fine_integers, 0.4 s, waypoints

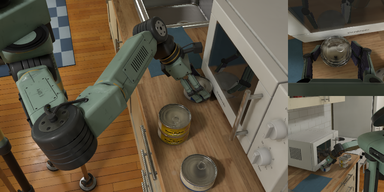R 613 280 36, 51 36 -79, 58 -82 0, 84. Camera 833 -360 664, -38 58 -72, 84 55 0
61322,27950,3551,-26631,-8470,-9244,8359

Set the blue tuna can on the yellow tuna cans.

58536,20173,12896,-27805,-5914,-9682,6031
